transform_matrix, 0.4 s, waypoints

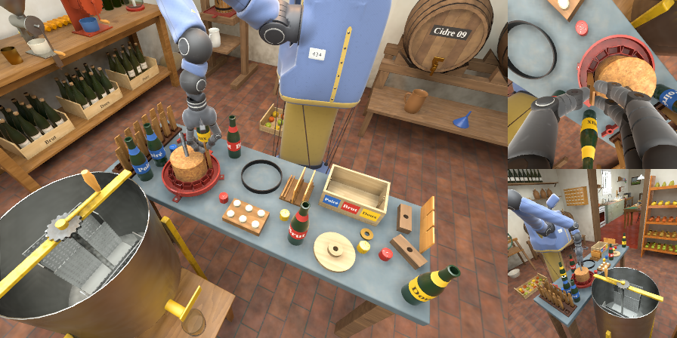R 575 -434 185, -2 -2 -100, 38 -92 1, 3, tips 0 -14 176, 15 12 178, -15 11 178. Base. Camera 1216 -144 824, -65 -10 -75, -17 99 1
matrix: 0.924 0.381 -0.021 0.575 0.381 -0.924 -0.016 -0.434 -0.025 0.007 -1.000 0.185; gripper: 0.003; thumb: 0.000 -0.014 0.176; index: 0.015 0.012 0.178; middle: -0.015 0.011 0.178
base: 0.000 0.000 0.000

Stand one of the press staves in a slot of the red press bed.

matrix: 0.925 0.381 -0.017 0.574 0.380 -0.925 -0.019 -0.433 -0.023 0.011 -1.000 0.178; gripper: 0.000; thumb: 0.000 -0.006 0.173; index: 0.015 0.006 0.176; middle: -0.015 0.005 0.175
